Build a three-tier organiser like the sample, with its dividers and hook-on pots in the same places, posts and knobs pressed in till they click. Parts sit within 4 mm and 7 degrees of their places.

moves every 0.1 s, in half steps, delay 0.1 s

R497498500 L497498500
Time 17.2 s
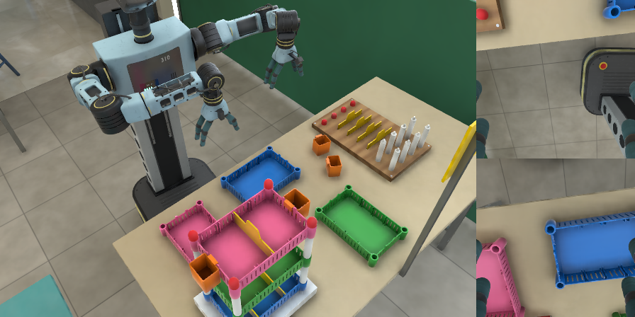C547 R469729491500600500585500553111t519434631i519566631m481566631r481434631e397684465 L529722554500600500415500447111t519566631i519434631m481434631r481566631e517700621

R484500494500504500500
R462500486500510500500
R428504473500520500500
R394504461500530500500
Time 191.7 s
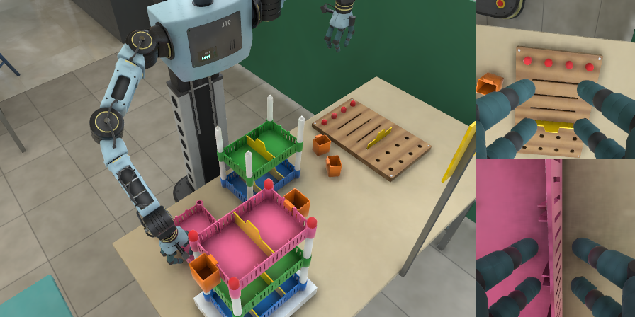C547 R439784410513598512423518439025t519479631i519521631m481521631r481479631e395688457 L580705579500600500571500570032t518524631i519476631m481476631r481524631e544665645

hold
Rt500505500i500495500m500495500r500505500
hold
Rt500505500i500495500m500495500r500505500
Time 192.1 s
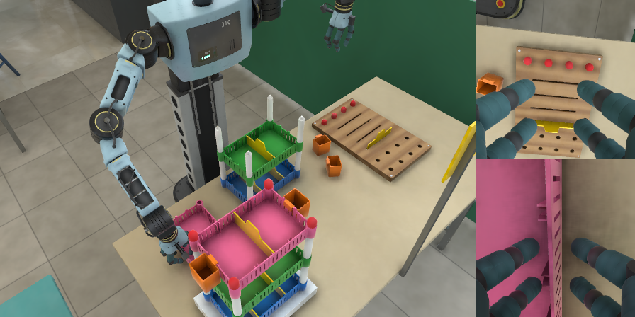C547 R439784410513598511423518439024t519480631i519520631m481520631r481480631e395688457 L580705579500600500571500570032t518524631i519476631m481476631r481524631e544665645

Rt500505500i500495500m500495500r500505500
Rt500505500i500495500m500495500r500505500
Rt500505500i500495500m500495500r500505500
Rt500505500i500495500m500495500r500505500
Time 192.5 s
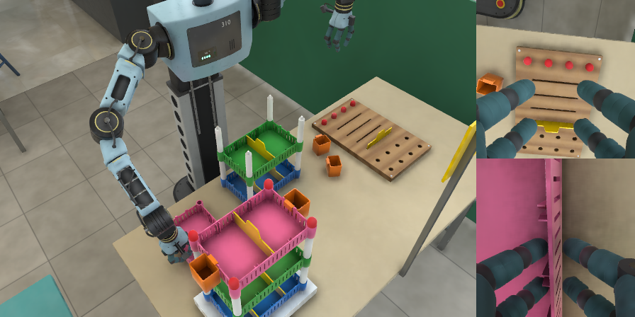C547 R439784410513598511423518439009t519488631i519513631m481513631r481487631e395688457 L580705579500600500571500570032t518524631i519476631m481476631r481524631e544665645

Rt500505500i500495500m500495500r500505500
Rt500505500i500495500m500495500r500505500
Rt500501500i500495500m500497500r500505500
Rt500507496i500490495m500489495r500510495
Rt500520488i500471481m500471481r500528481
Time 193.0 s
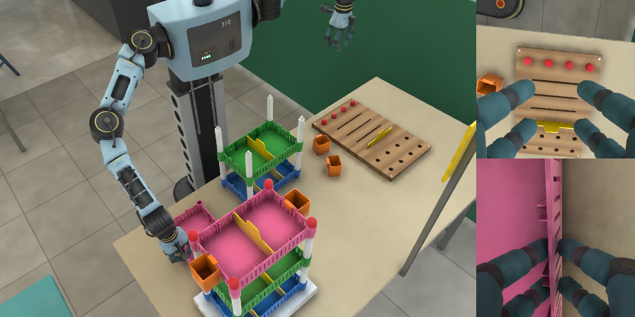C547 R439784410513598511423517439000t519492632i519508632m481509632r481492632e395688457 L580705579500600500571500570032t518524631i519476631m481476631r481524631e544665645

Rt500530478i500458463m500458463r500541463
Rt500532476i500457458m500456458r500543458
Rm500457459r500542459
Rt500531477i500458459
hold
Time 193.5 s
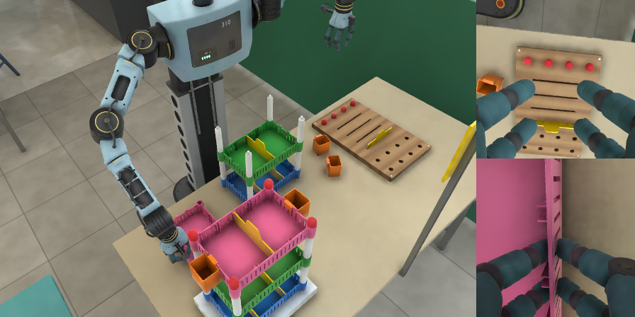C547 R439784410513599511423517439000t519494630i519506630m481506630r481494630e395688457 L580705579500600500571500570032t518524631i519476631m481476631r481524631e544665645

hold
R499472502
R499442502
R499400502
R499368502
R499346502
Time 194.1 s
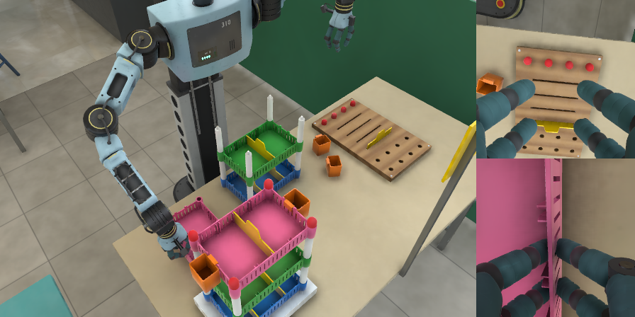C547 R439776410513599511423517439000t519494630i519506630m481506630r481494630e391684457 L580705579500600501571500570032t518524631i519476631m481476631r481524631e544665645

R500336503e457440508
R499334502e464442509 L499500502
R502336501e471446510
R499336502
